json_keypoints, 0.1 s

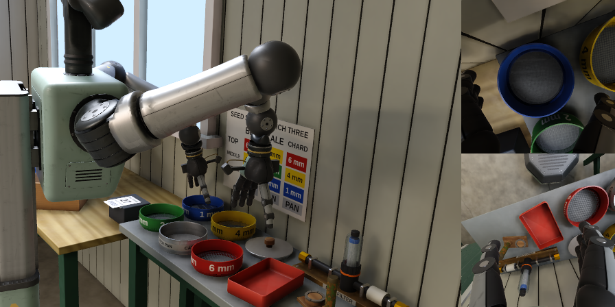R 456 -164 241, 0 0 -100, 0 100 0, 126, tips 0 -75 145, 23 74 147, 0 74 147, -23 74 147. L 555 403 78, 24 -5 -97, -18 -98 0, 126, tips 0 98 129, 23 -97 132, 0 -97 132, -23 -97 132. Base. Camera -155 -1244 720, 43 87 -26, 90 -43 6
{"right": {"points": [456.6, -163.5, 360.7, 456.3, -236.7, 240.8, 456.3, -90.6, 240.6], "thumb": [0.0, -75.3, 145.1], "index": [23.0, 73.6, 146.7], "middle": [0.0, 73.6, 146.7], "ring": [-23.0, 73.7, 146.7]}, "left": {"points": [526.1, 408.3, 194.1, 541.1, 331.0, 77.8, 567.9, 474.6, 77.6], "thumb": [0.0, 98.4, 128.9], "index": [23.0, -96.7, 132.1], "middle": [0.0, -96.7, 132.1], "ring": [-23.0, -96.7, 132.1]}, "base": [0.0, 0.0, 0.000]}

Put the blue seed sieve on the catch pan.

{"right": {"points": [456.7, -163.3, 360.6, 456.5, -236.5, 240.7, 456.6, -90.4, 240.5]}, "left": {"points": [526.2, 408.8, 185.9, 541.2, 331.5, 69.6, 567.9, 475.1, 69.4], "thumb": [0.0, 97.9, 128.7], "index": [23.0, -96.6, 131.7], "middle": [0.0, -96.6, 131.7], "ring": [-23.0, -96.6, 131.7]}, "base": [-0.1, 0.0, 0.000]}
